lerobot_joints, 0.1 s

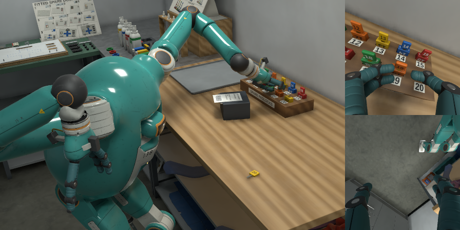R joints 127 145 -68 128 122 -115 -72, 202 -464 254, 0 0 -100, 0 100 0, 126, tips 0 -75 146, 12 74 147, -12 74 147. L joints 79 116 -76 128 -144 60 35, 477 549 86, 57 51 -64, 79 -57 25, 29, tips 0 24 129, 12 -23 130, -12 -22 130. Torso joints 387. Base. Camera 712 -1125 818, -35 82 -45, 93 36 -8
{"right_j1.pos": 127.0, "right_j2.pos": 145.5, "right_j3.pos": -67.8, "right_j4.pos": 128.4, "right_j5.pos": 121.8, "right_j6.pos": -115.5, "right_j7.pos": -72.2, "right_grip.pos": 100, "right_thumb_x.pos": 0.0, "right_thumb_y.pos": -74.9, "right_thumb_z.pos": 145.6, "right_index_x.pos": 11.5, "right_index_y.pos": 73.6, "right_index_z.pos": 146.7, "right_middle_x.pos": -11.5, "right_middle_y.pos": 73.6, "right_middle_z.pos": 146.7, "left_j1.pos": 78.6, "left_j2.pos": 116.4, "left_j3.pos": -76.2, "left_j4.pos": 127.9, "left_j5.pos": -144.3, "left_j6.pos": 60.2, "left_j7.pos": 34.6, "left_grip.pos": 23, "left_thumb_x.pos": 0.0, "left_thumb_y.pos": 24.0, "left_thumb_z.pos": 129.3, "left_index_x.pos": 11.5, "left_index_y.pos": -22.7, "left_index_z.pos": 130.4, "left_middle_x.pos": -11.5, "left_middle_y.pos": -22.4, "left_middle_z.pos": 130.3, "t1.pos": 386.7, "forward.pos": 0.0, "left.pos": 0.0, "turn_left.pos": 0.0}

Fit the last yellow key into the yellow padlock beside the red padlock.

{"right_j1.pos": 127.0, "right_j2.pos": 145.4, "right_j3.pos": -67.8, "right_j4.pos": 128.4, "right_j5.pos": 121.8, "right_j6.pos": -115.5, "right_j7.pos": -72.2, "right_grip.pos": 100, "right_thumb_x.pos": 0.0, "right_thumb_y.pos": -74.9, "right_thumb_z.pos": 145.6, "right_index_x.pos": 11.5, "right_index_y.pos": 73.6, "right_index_z.pos": 146.8, "right_middle_x.pos": -11.5, "right_middle_y.pos": 73.6, "right_middle_z.pos": 146.8, "left_j1.pos": 81.5, "left_j2.pos": 114.8, "left_j3.pos": -72.0, "left_j4.pos": 129.4, "left_j5.pos": -132.7, "left_j6.pos": 64.6, "left_j7.pos": 30.3, "left_grip.pos": 25, "left_thumb_x.pos": 0.0, "left_thumb_y.pos": 25.2, "left_thumb_z.pos": 129.2, "left_index_x.pos": 11.5, "left_index_y.pos": -23.9, "left_index_z.pos": 130.4, "left_middle_x.pos": -11.5, "left_middle_y.pos": -23.6, "left_middle_z.pos": 130.3, "t1.pos": 386.7, "forward.pos": 0.0, "left.pos": 0.0, "turn_left.pos": 0.0}
